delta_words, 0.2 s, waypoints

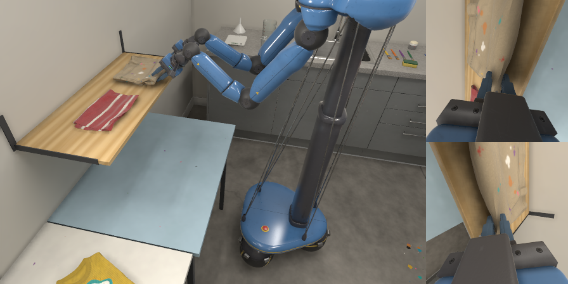R -210 644 1454, -76 64 11, -62 -77 14, 16. L -245 645 1292, -74 64 22, 62 77 -13, 24. Base. Camera 1851, 2 62 78, 100 -2 0

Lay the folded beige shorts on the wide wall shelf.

R left 2 up 4 tipaway 0 open 16 L left 2 up 3 tipaway 0 open 8 B500500500
